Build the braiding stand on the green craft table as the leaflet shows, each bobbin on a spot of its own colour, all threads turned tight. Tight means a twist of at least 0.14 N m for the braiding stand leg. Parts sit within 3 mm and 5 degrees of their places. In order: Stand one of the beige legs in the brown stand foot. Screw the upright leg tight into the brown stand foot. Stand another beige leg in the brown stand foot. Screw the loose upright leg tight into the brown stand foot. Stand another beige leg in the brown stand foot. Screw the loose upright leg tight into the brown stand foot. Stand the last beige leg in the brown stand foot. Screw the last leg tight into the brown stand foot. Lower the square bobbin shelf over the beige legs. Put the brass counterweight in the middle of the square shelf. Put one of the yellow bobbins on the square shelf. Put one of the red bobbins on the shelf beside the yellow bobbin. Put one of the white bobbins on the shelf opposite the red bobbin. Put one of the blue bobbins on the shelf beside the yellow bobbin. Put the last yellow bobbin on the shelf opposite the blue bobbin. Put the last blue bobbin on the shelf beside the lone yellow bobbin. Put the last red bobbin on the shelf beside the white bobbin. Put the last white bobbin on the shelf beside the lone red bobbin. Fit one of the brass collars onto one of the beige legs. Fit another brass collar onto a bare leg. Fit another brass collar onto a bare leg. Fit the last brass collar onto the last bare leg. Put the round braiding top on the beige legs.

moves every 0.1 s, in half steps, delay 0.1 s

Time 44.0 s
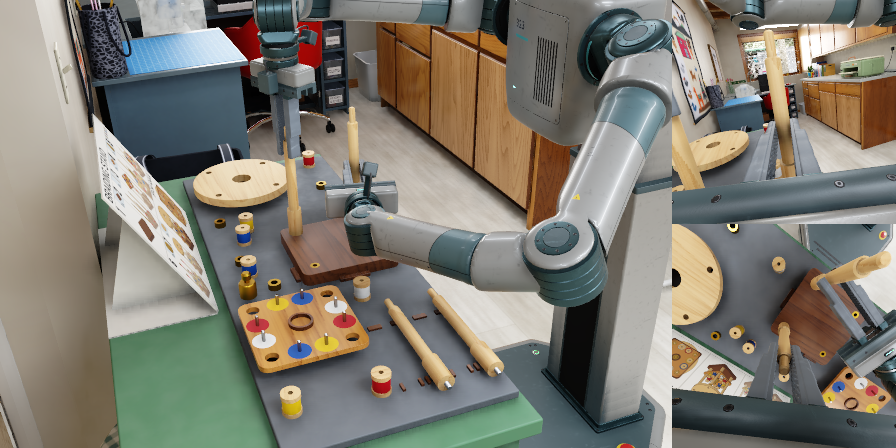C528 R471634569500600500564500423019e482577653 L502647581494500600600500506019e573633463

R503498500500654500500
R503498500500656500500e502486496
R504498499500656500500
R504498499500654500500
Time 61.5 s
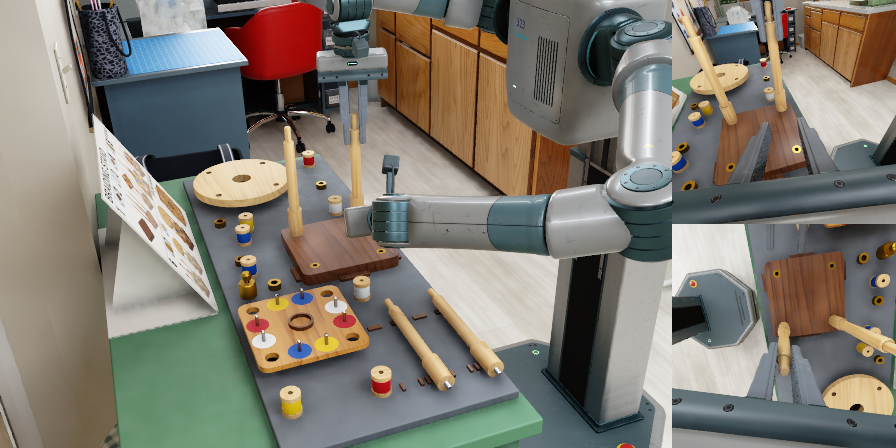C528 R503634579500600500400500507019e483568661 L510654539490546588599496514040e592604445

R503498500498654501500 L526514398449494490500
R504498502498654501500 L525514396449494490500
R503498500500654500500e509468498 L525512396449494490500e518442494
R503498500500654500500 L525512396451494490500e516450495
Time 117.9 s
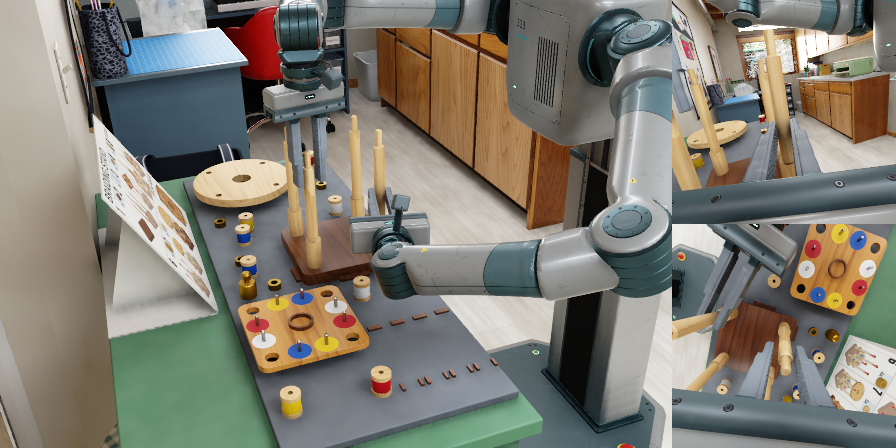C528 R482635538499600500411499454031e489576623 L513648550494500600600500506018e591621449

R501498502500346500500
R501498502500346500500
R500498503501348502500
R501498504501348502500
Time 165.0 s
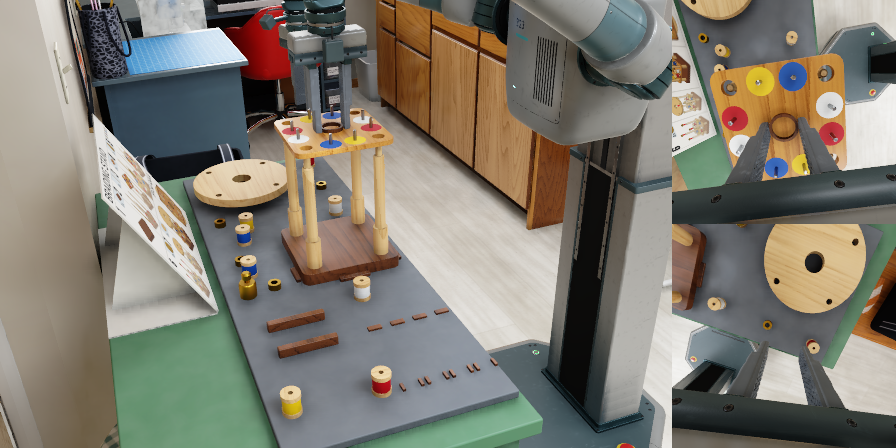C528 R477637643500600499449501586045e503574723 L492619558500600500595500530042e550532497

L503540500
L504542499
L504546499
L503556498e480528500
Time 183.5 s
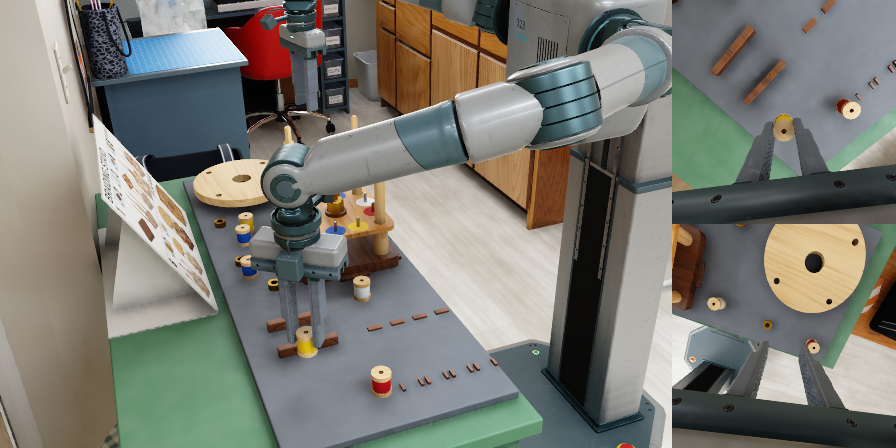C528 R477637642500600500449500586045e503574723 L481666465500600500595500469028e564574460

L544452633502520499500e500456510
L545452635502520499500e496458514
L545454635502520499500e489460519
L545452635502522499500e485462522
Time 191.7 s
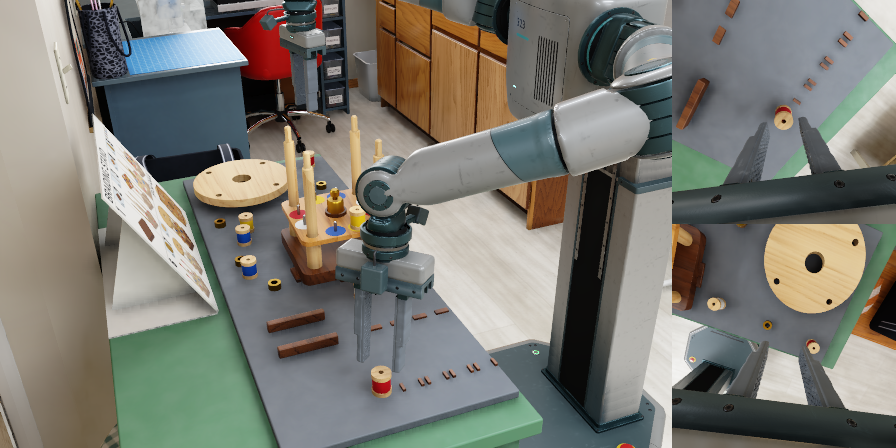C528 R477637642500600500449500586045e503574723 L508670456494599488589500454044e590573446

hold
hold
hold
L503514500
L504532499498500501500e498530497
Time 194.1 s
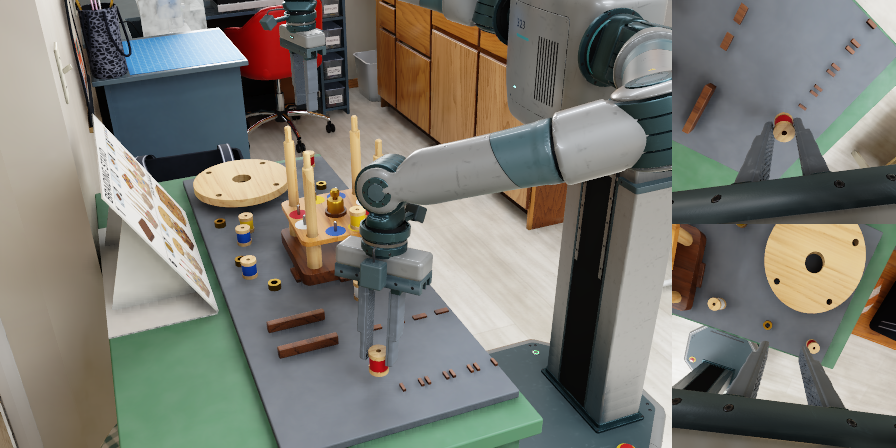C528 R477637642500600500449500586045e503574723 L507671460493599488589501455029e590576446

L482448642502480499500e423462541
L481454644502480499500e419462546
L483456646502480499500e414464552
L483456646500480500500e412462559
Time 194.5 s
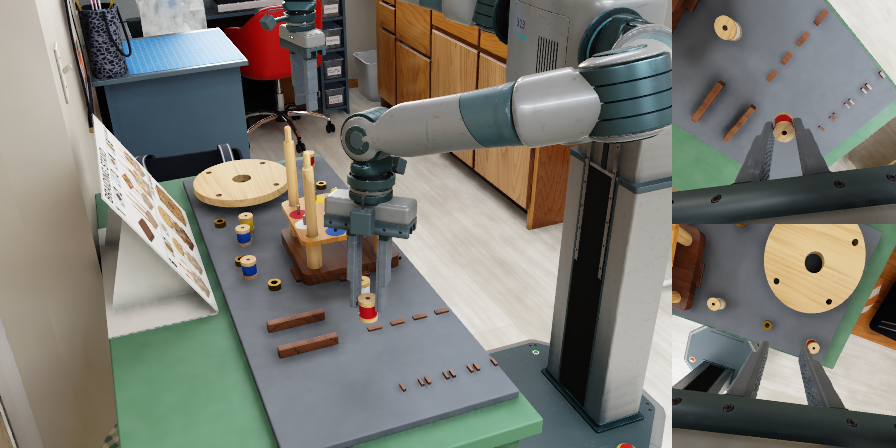C528 R477637642500600500449500586045e503574723 L505661479494599487593500464029e579569451

L483456646500480500500e411462565
L483456646500480500500
L483456646502480499500
L483456646502482499500
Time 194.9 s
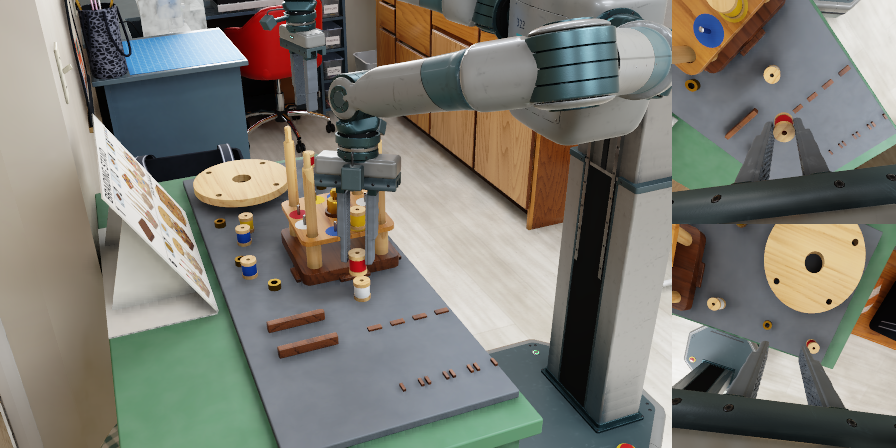C528 R477637642500600500449500586045e503574723 L501654505496599486597500475029e566563461

L481456644503482500500e415466590
L483456646501480502500
L484456645501480502500
L494458645500480500500
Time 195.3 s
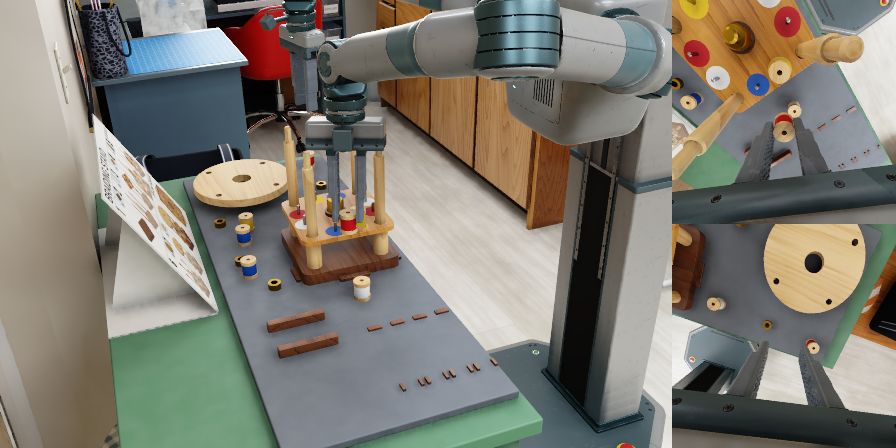C528 R477637642500600500449500586045e503574723 L498647528498599486599500486029e552557475

L525466633500480500500
L557478618500478500500e463468570
L578500589501482502500e477478549
L579522562503484500500e484492531
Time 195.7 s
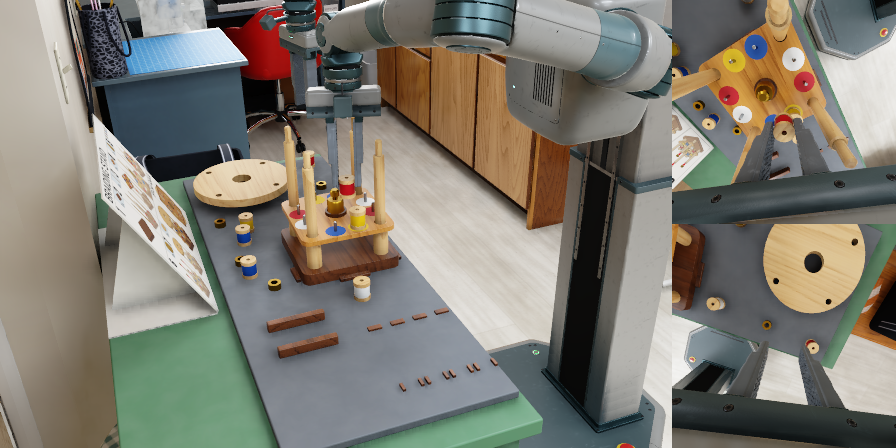C528 R477637643500600500449500586045e503574723 L500642550500599485600500497029e543552489

L561542536
L538552519
L519542508
hold
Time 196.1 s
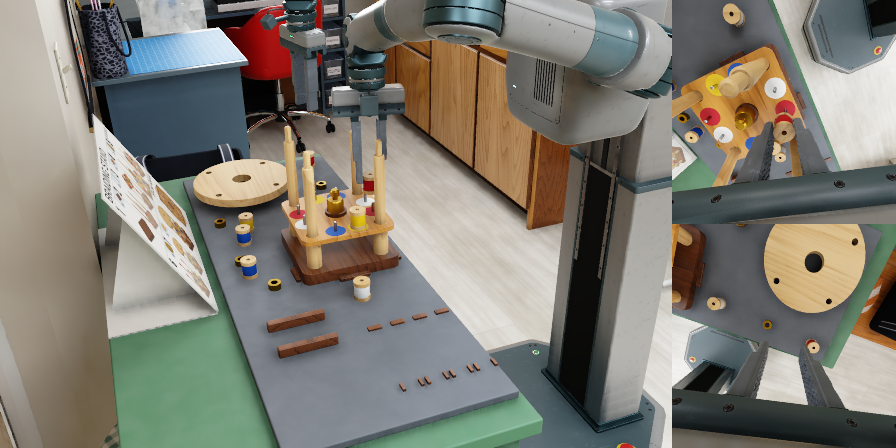C528 R477637642500600500449500586045e503574723 L510646558500599486600500504029e541551493

hold
hold
hold
hold
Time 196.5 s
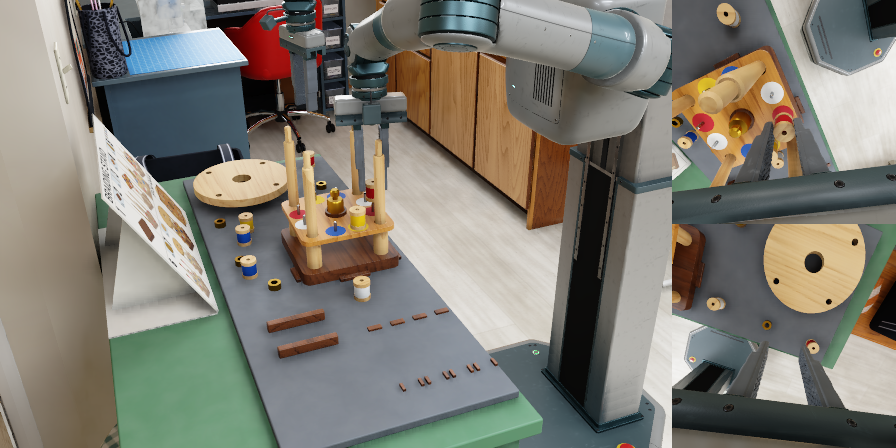C528 R477637642500600500449500586045e503574723 L510650558501599486600500504029e540553493

hold
hold
L503498498
L503498495
hold
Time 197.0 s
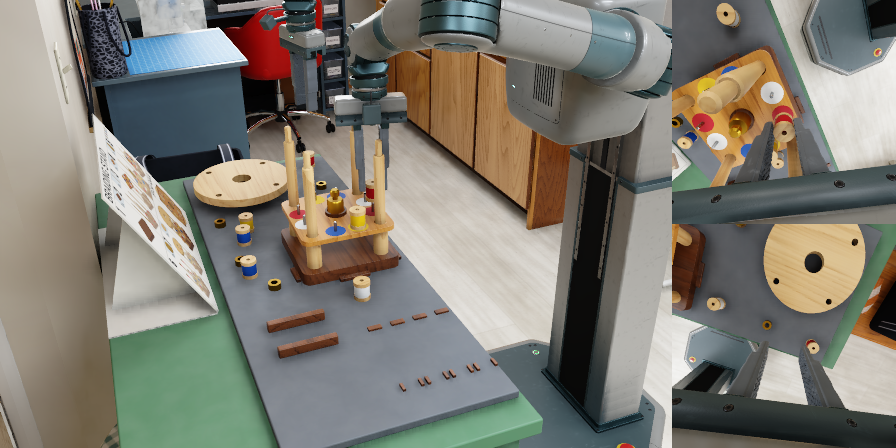C528 R477637643500600500449500586045e503574723 L511650558501599486600500504029e540553493

hold
hold
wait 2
L502502499
L500506500
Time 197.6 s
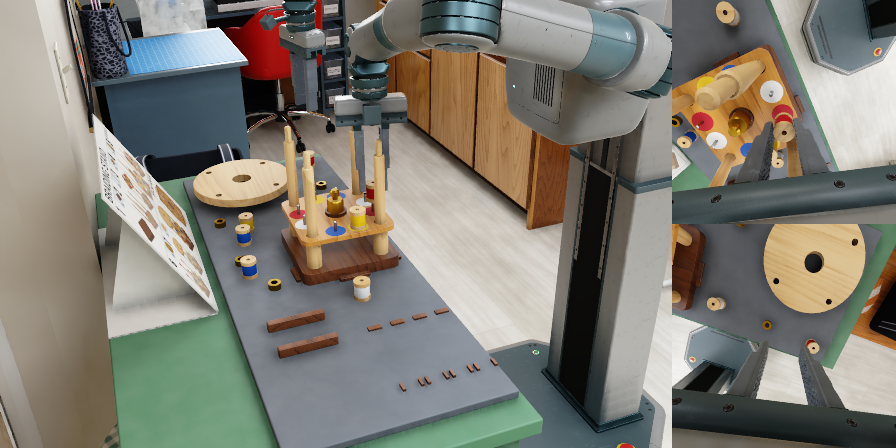C528 R477637642500600500449500586045e503574723 L511650558500599486600500504029e540553493

L499510498
L502510499
L503512498
L503512498
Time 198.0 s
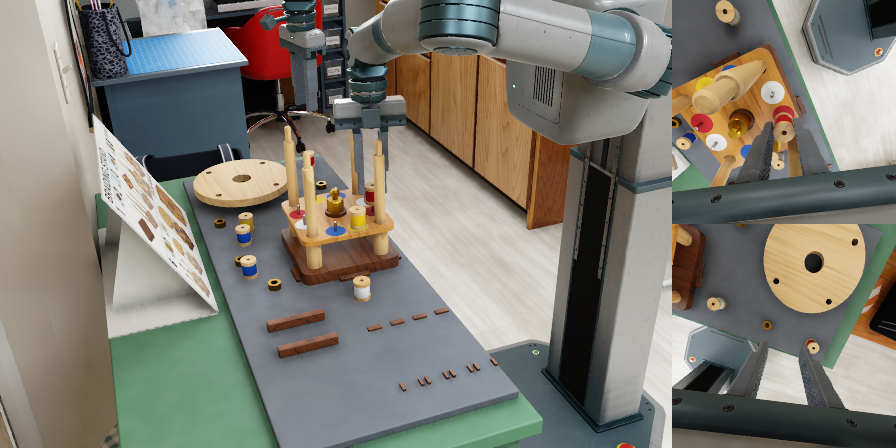C528 R477637642500600500449500586045e503574723 L510651558501599486600500504029e540554493

L503512498
L502512499
L502512499
L503514500
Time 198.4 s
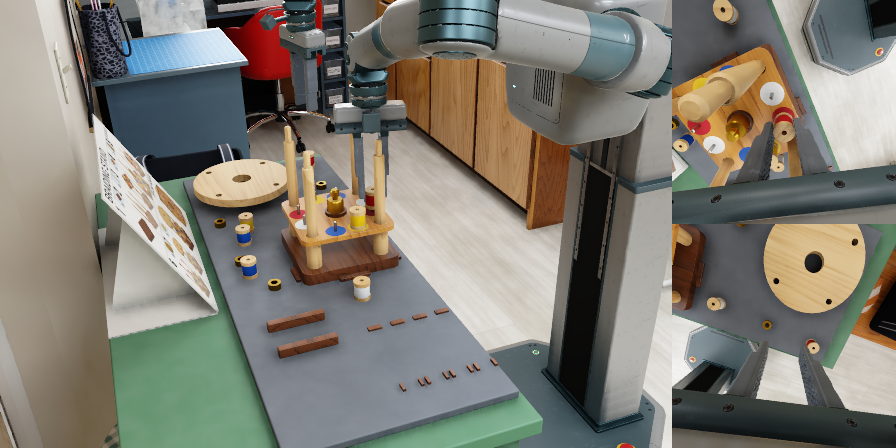C528 R477637642500600500449500586045e503574723 L510653558501599486600500504029e539556493

L504514499
L504512499
hold
hold
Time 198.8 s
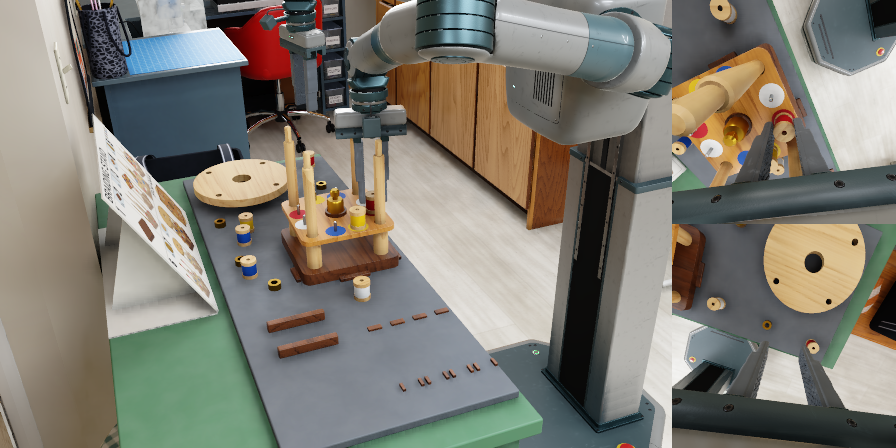C528 R477637643500600500449500586045e503574723 L510656558501599486600500504029e538557493

L502500499
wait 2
L502500499500500500510
L502500499500500500509
hold
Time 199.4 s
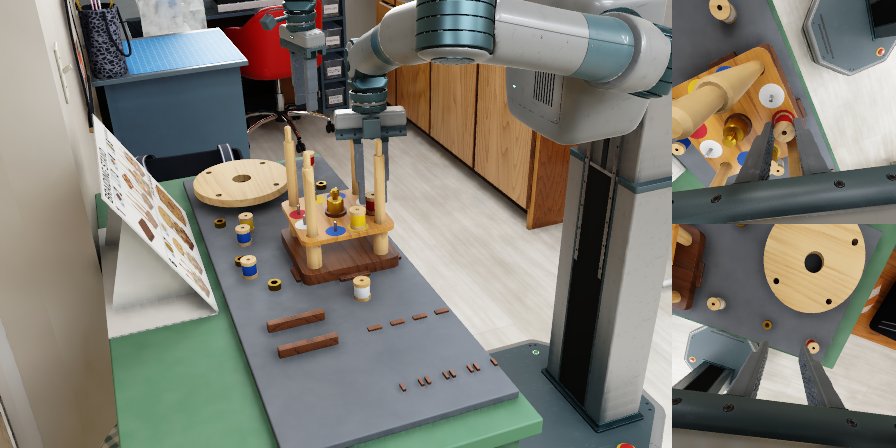C528 R477637643500600500449500586045e503574723 L510656558501599486600500504039e538557493

hold
L504484499
L503462500
L492432499
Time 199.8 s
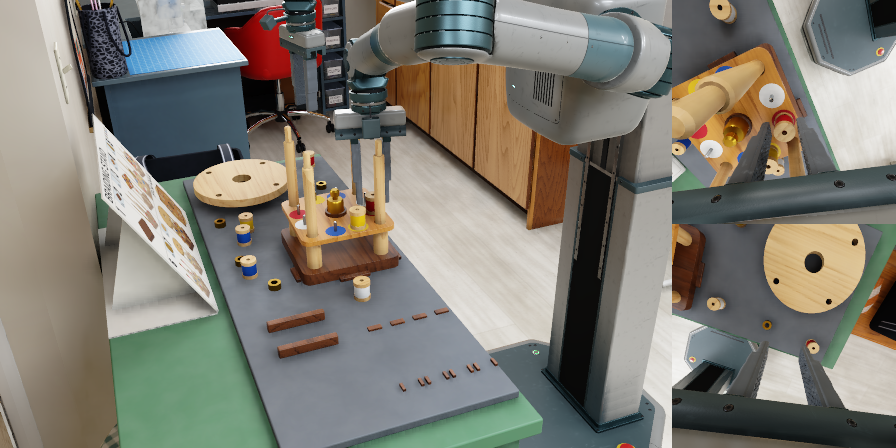C528 R477637642500600500449500586045e503574723 L510655558501599486600500504038e538557493

L473406498500496500500e518450506
L449408487500492500503
L421436468498486501500
L423474438498482501500
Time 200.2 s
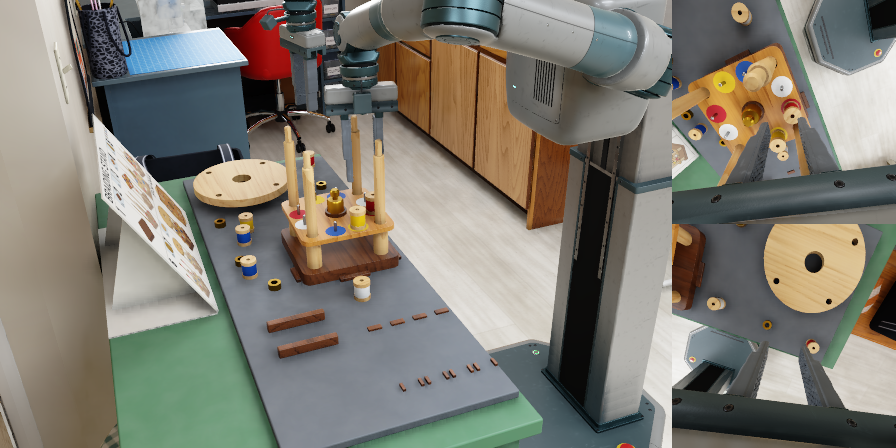C528 R477637643500600500449500586045e503574723 L505643557501599486600500507041e541551494

L452504403500478500500
L488522375500476500500
L517532360498476501500e558522409
L532544363500478503503e562526411
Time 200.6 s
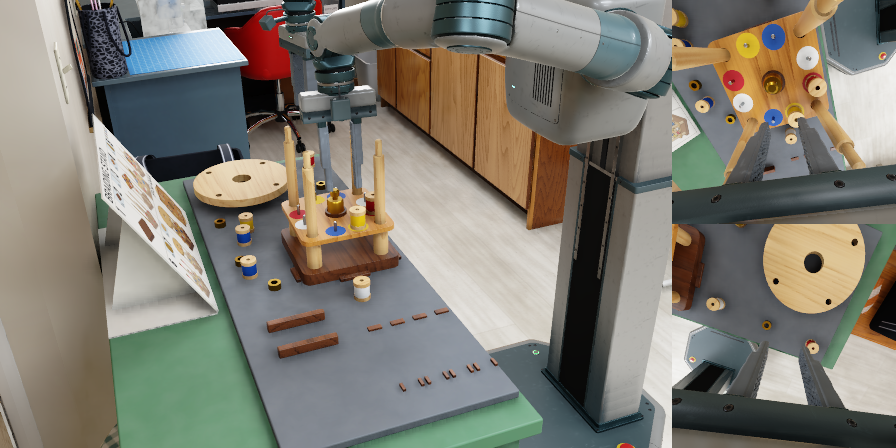C528 R476637643500600500449500586045e503574723 L497642545503599486599499517041e544553488

L537562372498480501500
L531584394500484500500
L524606420
L516612446
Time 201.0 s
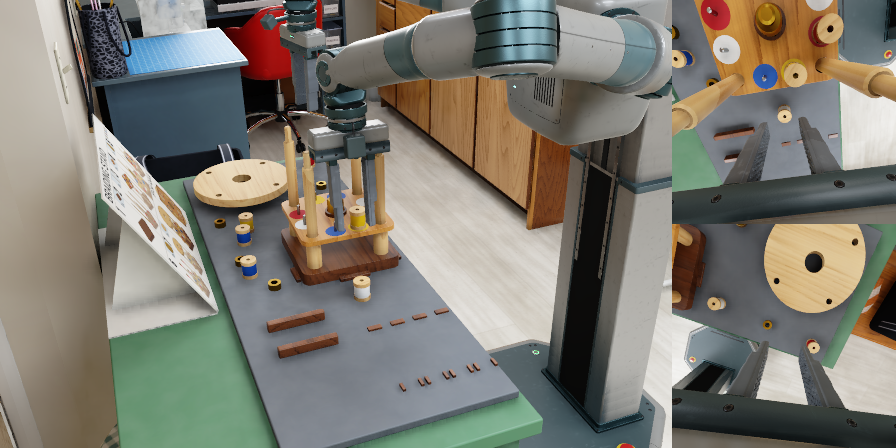C528 R477637642500600500449500586045e503574723 L502653523504599487596500528044e553558474

L511602471
L507574487e487540500
L505542496e490522503
hold
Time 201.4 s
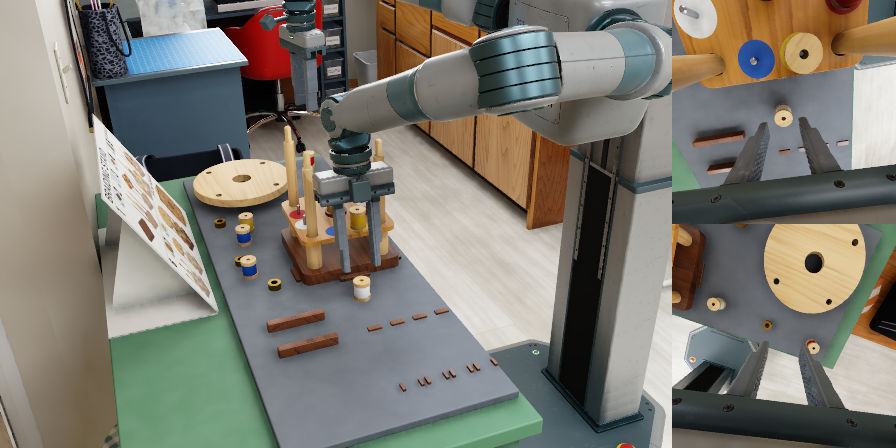C528 R477637642500600500449500586045e503574723 L503667518505599487596500530044e554567470

hold
hold
hold
L502516499
L500534500
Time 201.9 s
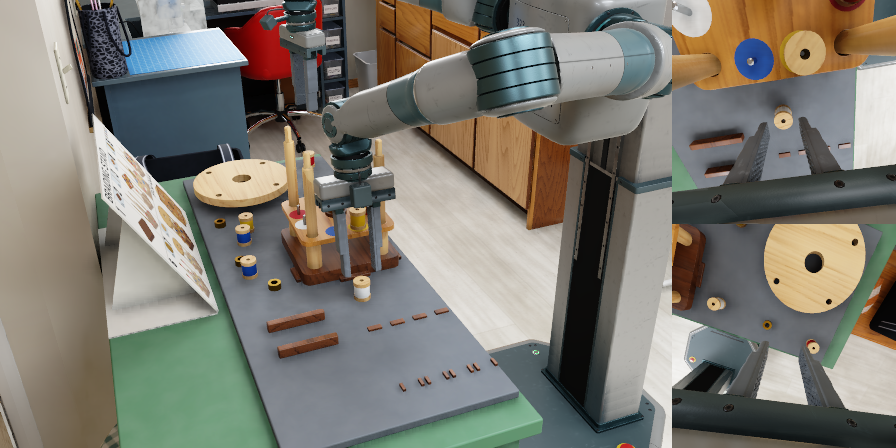C528 R477637642500600500449500586045e503574723 L503670518504599486596500530044e553568470

L500546500
L500546500
L502534499
hold
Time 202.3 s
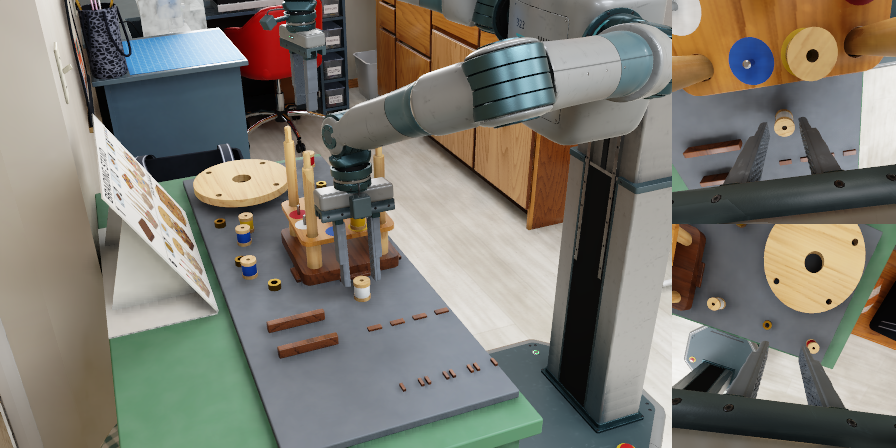C528 R477637642500600500449500586045e503574723 L503676518504599487596500530044e552572470

hold
hold
hold
L503498500501498502479
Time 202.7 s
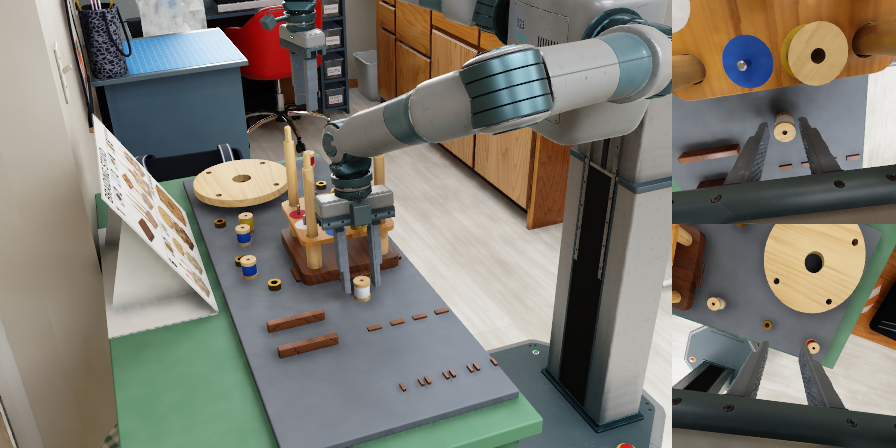C528 R477637642500600500449500586045e503574723 L503678518504599486596500530044e551574470

hold
hold
L502498499500500500500
hold
hold
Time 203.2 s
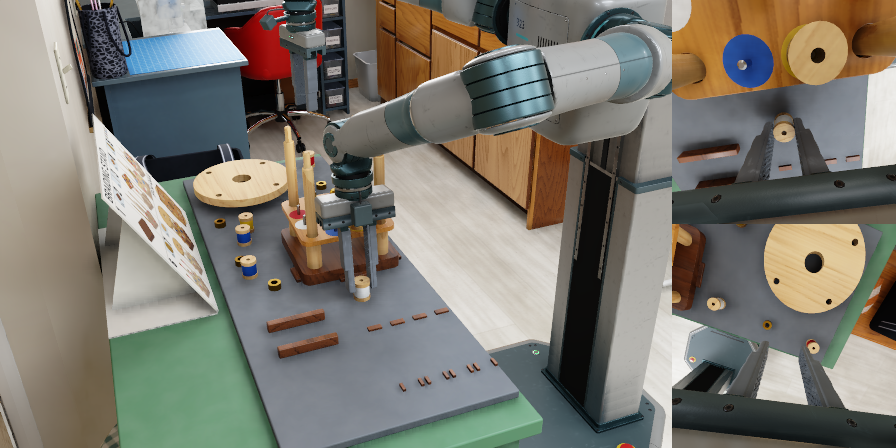C528 R477637642500600500449500586045e503574723 L503678518504599487595500530029e552574470

L503498500
hold
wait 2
L502474499
L503446500
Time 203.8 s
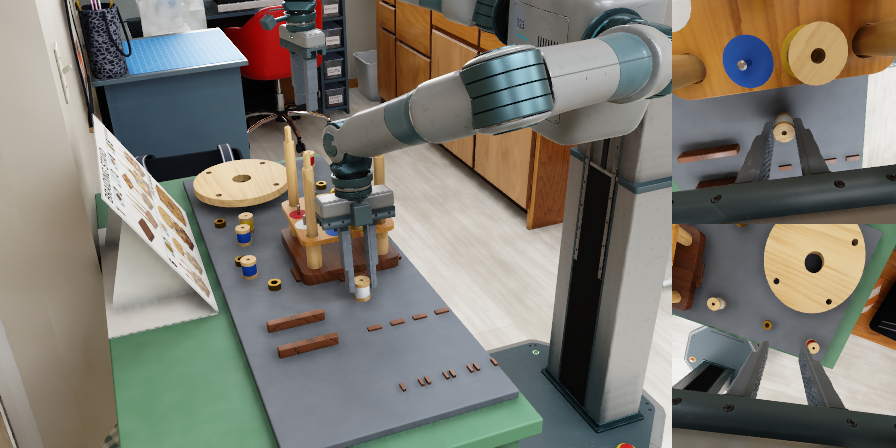C528 R477637642500600500449500586045e503574723 L503678518504599487595500530029e551574470

L503408500
L504382499e522434498
L502362503e524418504
L501358512
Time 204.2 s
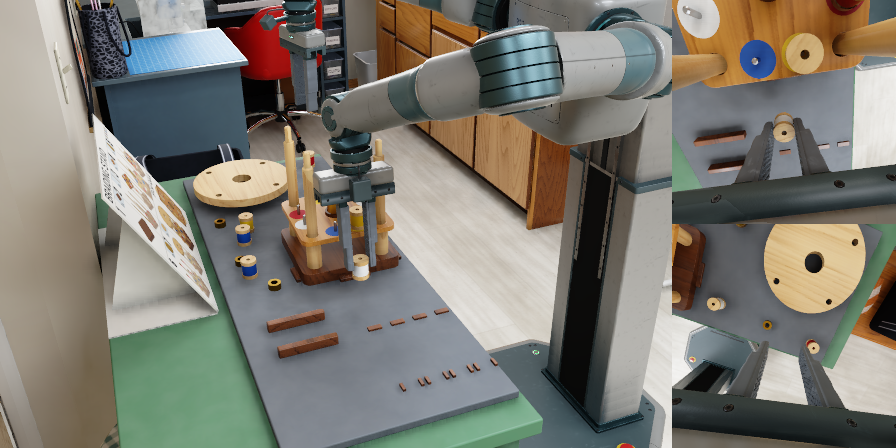C528 R477637642500600500449500586045e503574723 L503665518504599487595500530029e554567469

L492380545
L483410582
L475448614
L466474631
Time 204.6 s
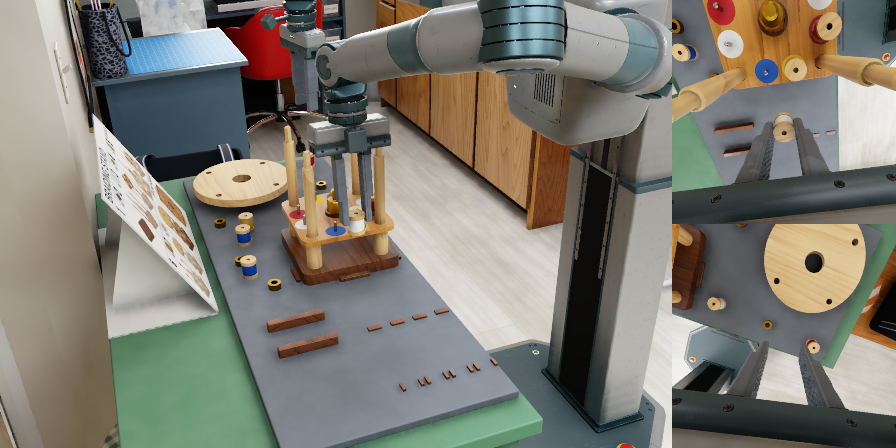C528 R477637642500600500449500586045e503574723 L501647526504599487595500530029e555556473

L450490631e418494606
L432496614
L413500576
L400508538
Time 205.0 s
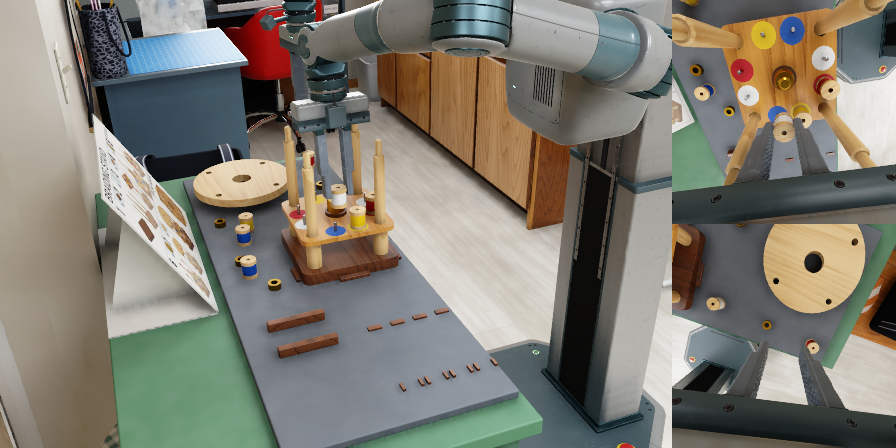C528 R477637643500600500449500586045e503574723 L492645545505599486595500530029e543554489

L413522510
L438532495
L467528493
L486516496
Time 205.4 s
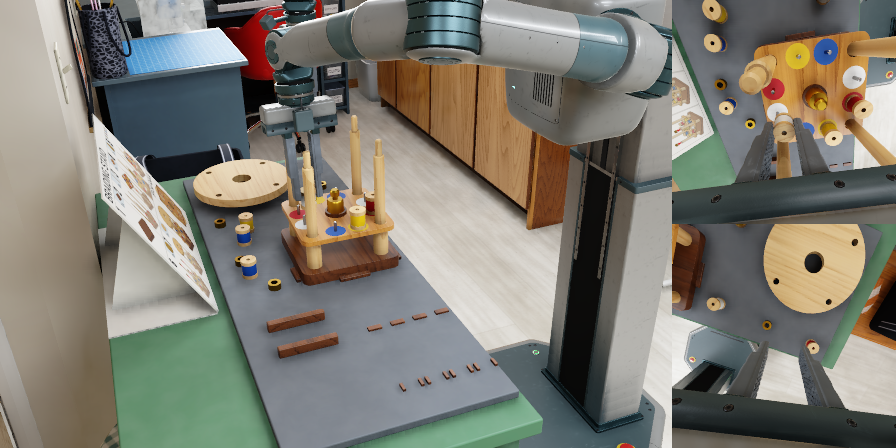C528 R477637642500600500449500586045e503574723 L479648548505599487595499530029e535559498

hold
hold
hold
hold
L500500497
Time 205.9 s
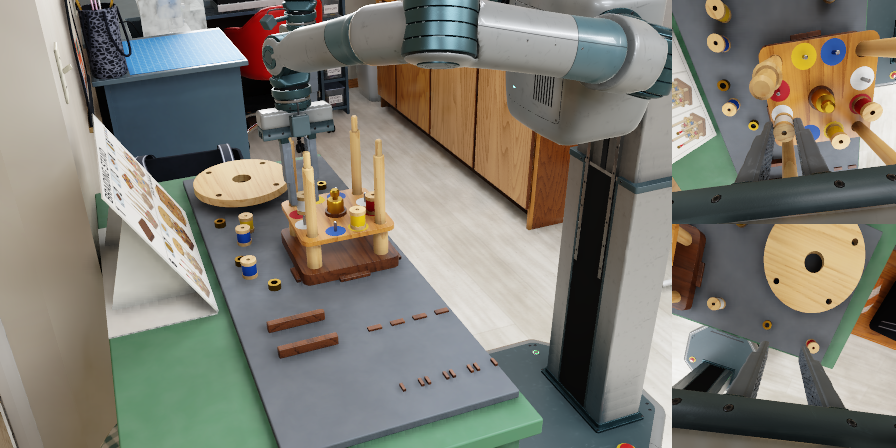C528 R477637643500600500449500586045e503574723 L478650548504599487595500530029e534560499

L499504496
L499508496
L500510497
L502512499
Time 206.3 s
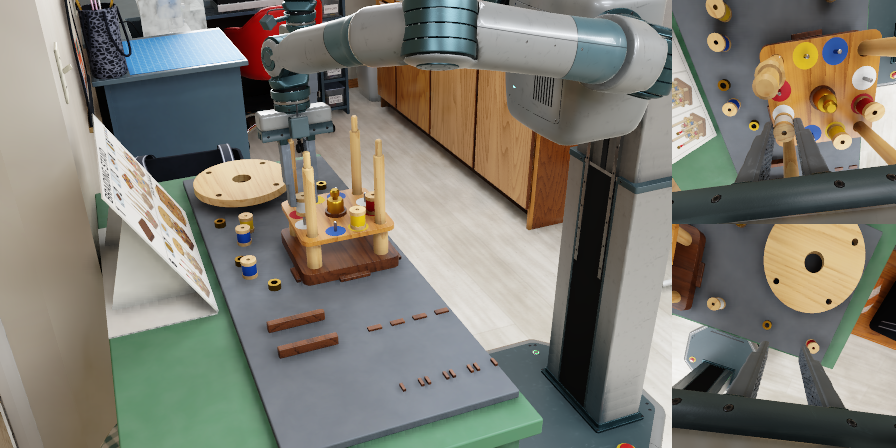C528 R477637643500600500449500586045e503574723 L478650548504599487595500530029e534561499

L503512498
L503512498
L503512498
L503512498
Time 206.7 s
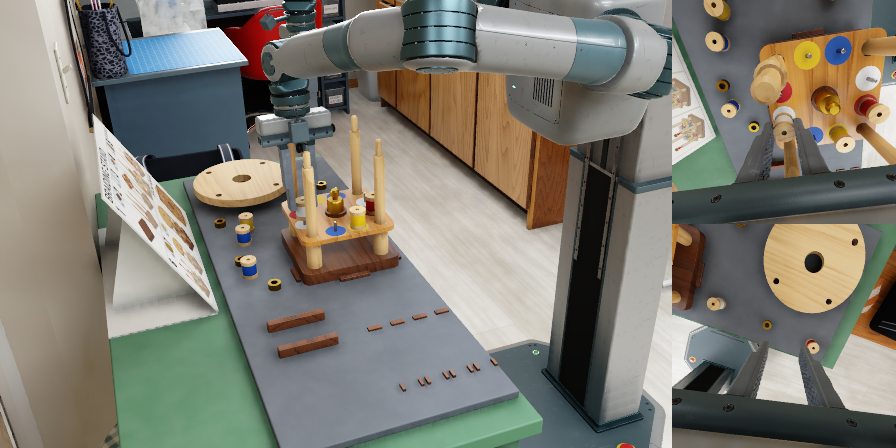C528 R477637643500600500449500586045e503574723 L477653548504599487595500530029e534562499

L502512499
L502512499
L502512499
L503510498
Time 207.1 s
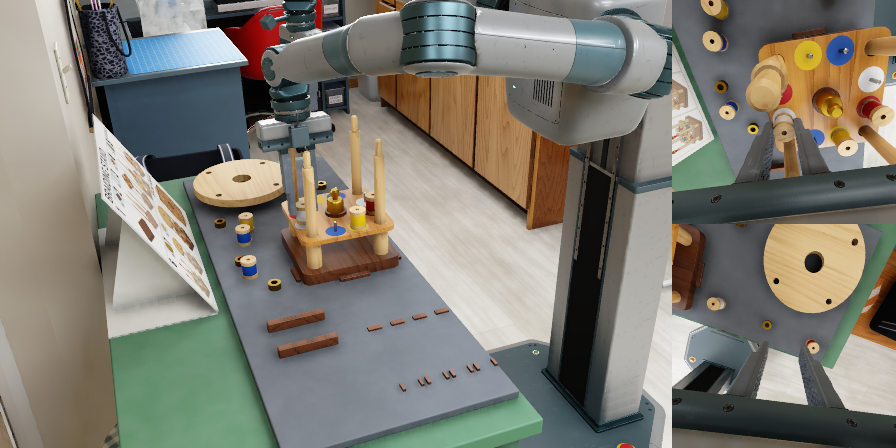C528 R477637643500600500449500586045e503574723 L478654548504599487595500530029e533564499

L503506498
hold
hold
hold
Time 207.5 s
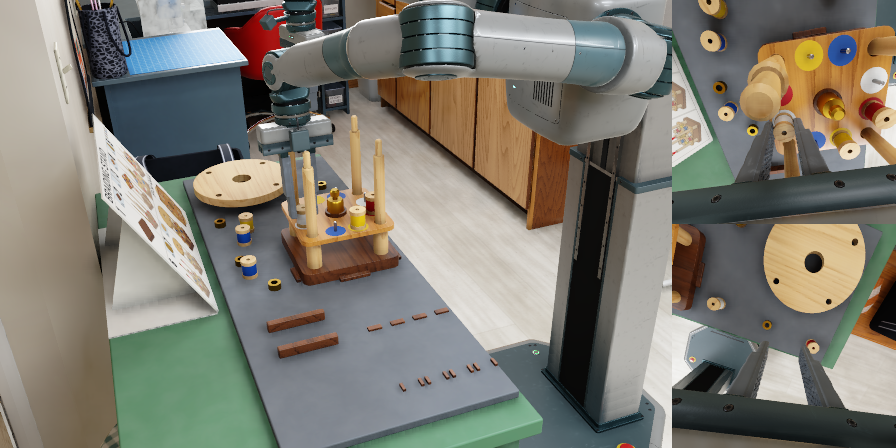C528 R477637643500600500449500586045e503574723 L478656548504599487595500530029e533564499

L502500499500500500510
L502500499500500500509
hold
L504498499
L504486499
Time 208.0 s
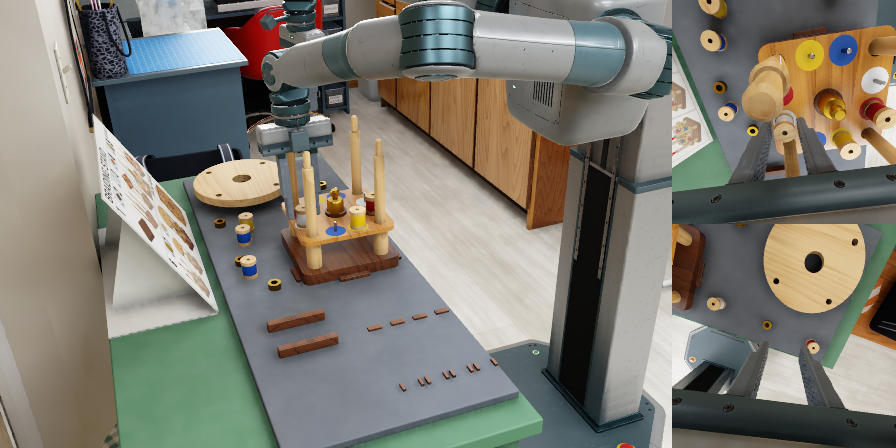C528 R477637642500600500449500586045e503574723 L477656547504599487595500530038e533565499

L503466500
L490448500501496502500
L473436501502488503500
L449444500505478503503e489486529
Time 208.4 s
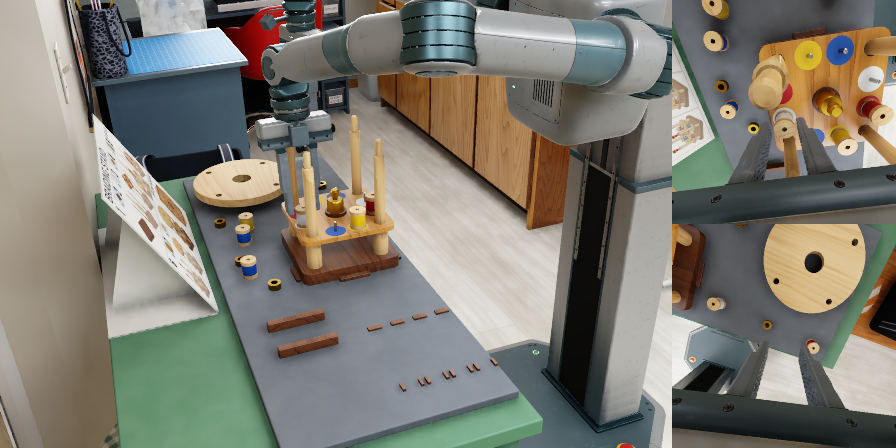C528 R477637642500600500449500586045e503574723 L477653548504599487595500531038e533563499

L428468498507468505500
L417500492508462507503
L419528485509458508500
L427550476511456507500
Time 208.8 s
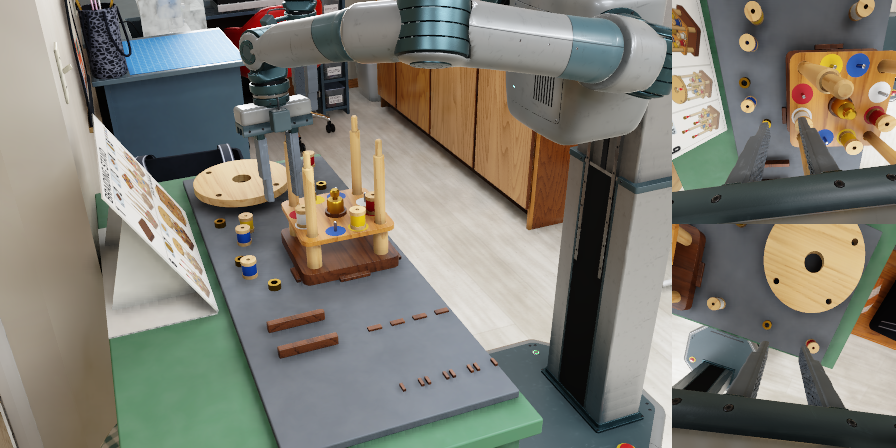C528 R477637643500600500449500586045e503574723 L469646548504599490591501542042e531562503

L434566468511456507500
L443576466509458508500
L452582469509462508500
L466580476505472506503
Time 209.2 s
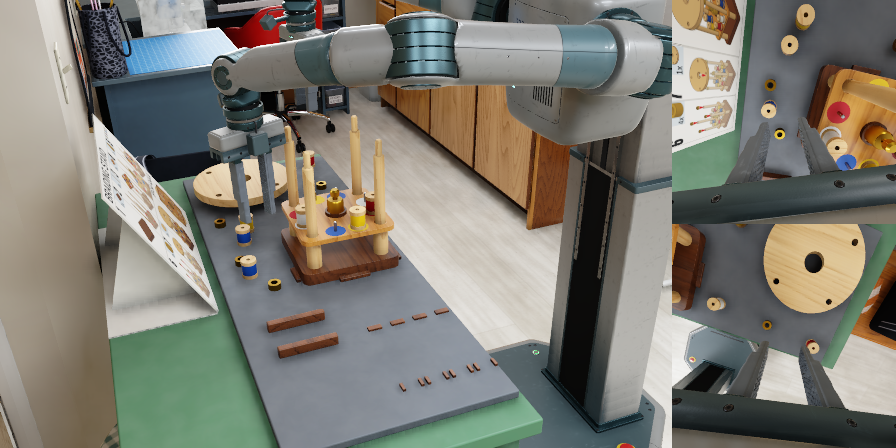C528 R477637642500600500449500586045e503574723 L456656544502600497577500564042e528571506

L479572483504482505500
L490554490
L496532495
hold
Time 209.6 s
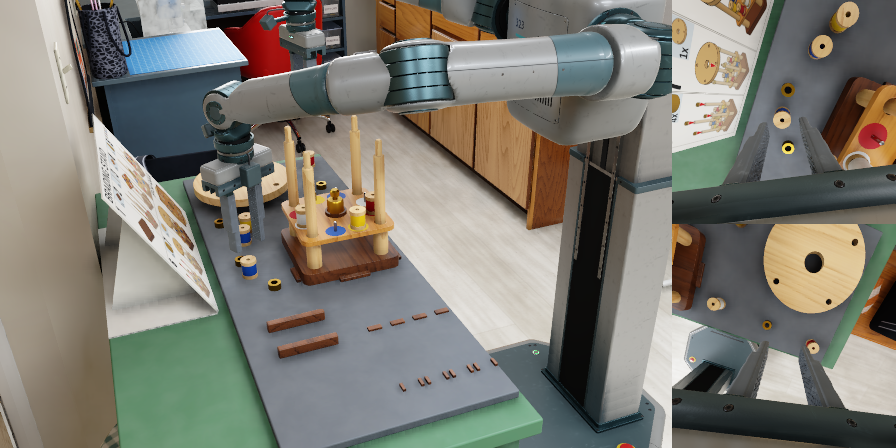C528 R477637642500600500449500586045e503574723 L451668541500600500568500573045e527580506

hold
hold
hold
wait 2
L503516498
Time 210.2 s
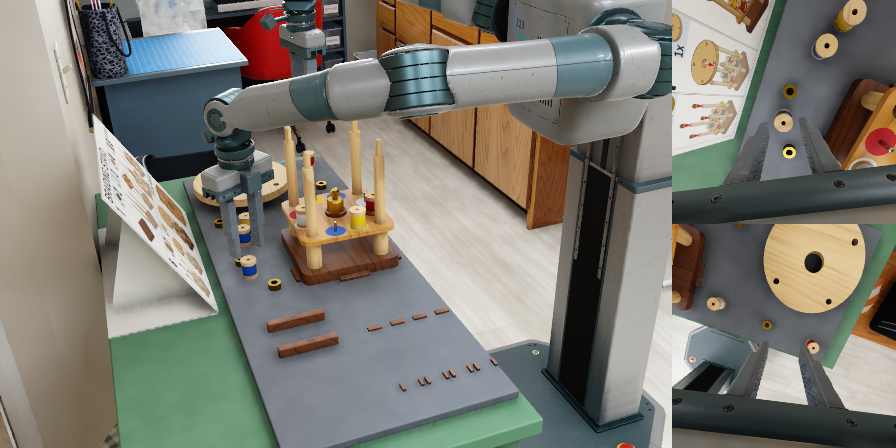C528 R477637643500600500449500586045e503574723 L450670541500600500568500574045e526581507

L503534495
L503546495502500499500
L503546498
L502532499
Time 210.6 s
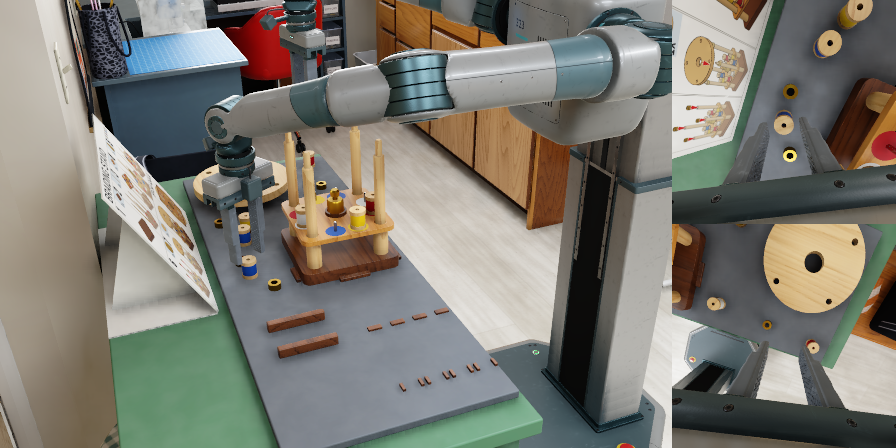C528 R477637643500600500449500586045e503574723 L450674540500600500568500573045e526584507

hold
hold
hold
L503498498500500500478
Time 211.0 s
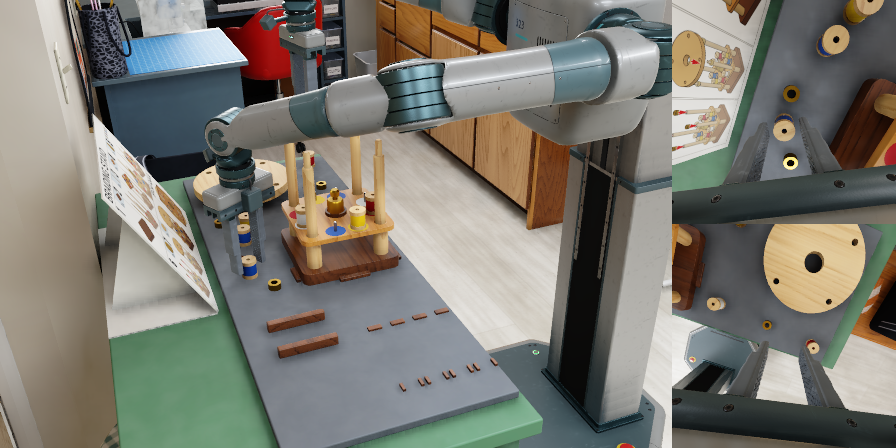C528 R477637642500600500449500586045e503574723 L450678540501600500568499574045e526587507

hold
hold
hold
hold
hold
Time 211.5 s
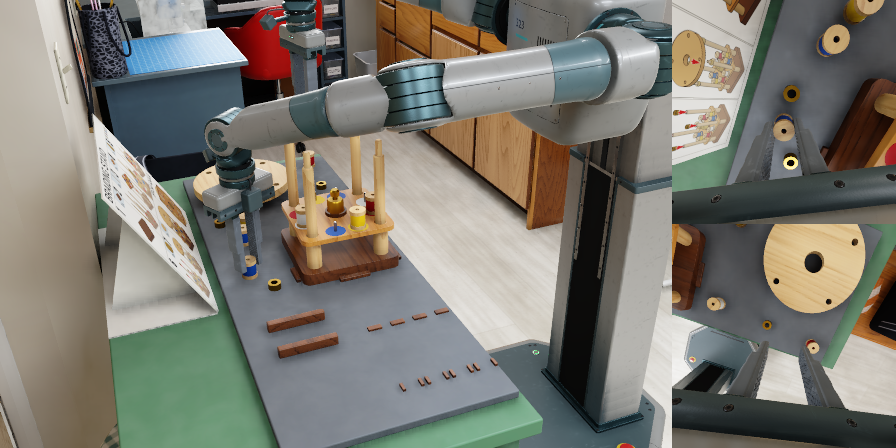C528 R477637643500600500449500586045e503574723 L450678540501600500568499573028e526587507

hold
hold
L504498499
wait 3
L506474501500500503500
L510448503
L517414509500494503500e507438492
L530390515500490500500e513426487
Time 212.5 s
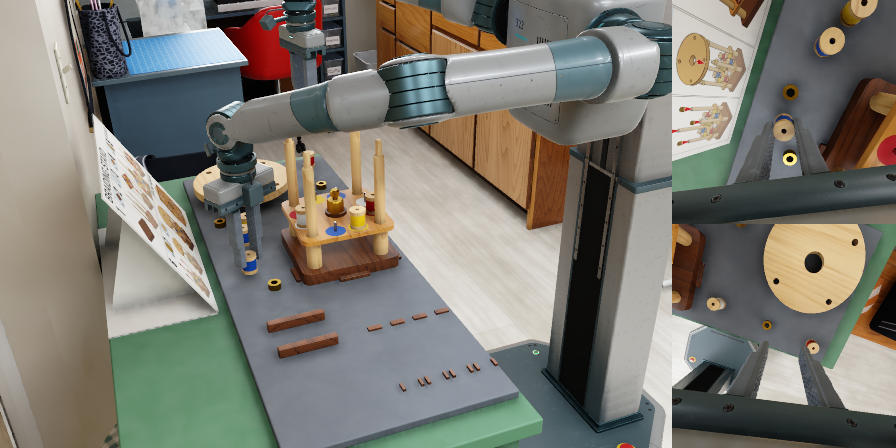C528 R477637642500600500449500586045e503574723 L451674540499600500568500574028e526585506

L543374525500482500500e519410485
L553370532502476499500
L571378538502472499500
L586392542502470499500
